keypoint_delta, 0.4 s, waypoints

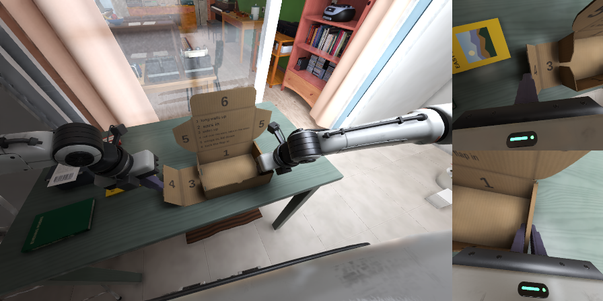R 140 480 338, -13 90 42, 95 -1 32, 14. L -211 440 234, 17 96 21, 94 -22 26, 0. Base. Head -12 49. Camera 1299, 0 75 66, 100 0 0

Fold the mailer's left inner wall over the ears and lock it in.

R501511499496501494504501497 L543494514503499500504499500 B500500500 E499500
